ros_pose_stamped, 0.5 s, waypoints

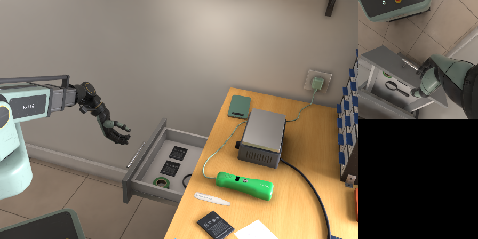R 514 182 117, 70 -70 -17, -12 12 -98, 39, tips 15 18 125, 20 78 127, 4 67 122, -12 70 120. Camera 149 -920 1017, 39 72 -58, 89 -45 5
pose: {position: {x: 0.5144, y: 0.1820, z: 0.1168}, orientation: {x: -0.294, y: 0.707, z: -0.594, w: 0.246}}
gripper: {position: 0.0394}
thumb: {thumb_x: 0.0146, thumb_y: 0.0181, thumb_z: 0.1248}
index: {index_x: 0.0202, index_y: 0.0778, index_z: 0.1267}
middle: {middle_x: 0.0041, middle_y: 0.0673, middle_z: 0.1222}
ring: {ring_x: -0.0122, ring_y: 0.0702, ring_z: 0.1204}

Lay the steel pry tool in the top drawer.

pose: {position: {x: 0.5138, y: 0.1820, z: 0.1171}, orientation: {x: -0.291, y: 0.708, z: -0.594, w: 0.246}}
gripper: {position: 0.0713}
thumb: {thumb_x: 0.0145, thumb_y: -0.0118, thumb_z: 0.1230}
index: {index_x: 0.0150, index_y: 0.1058, index_z: 0.1237}
middle: {middle_x: 0.0066, middle_y: 0.0425, middle_z: 0.0781}
ring: {ring_x: -0.0103, ring_y: 0.0390, ring_z: 0.0701}
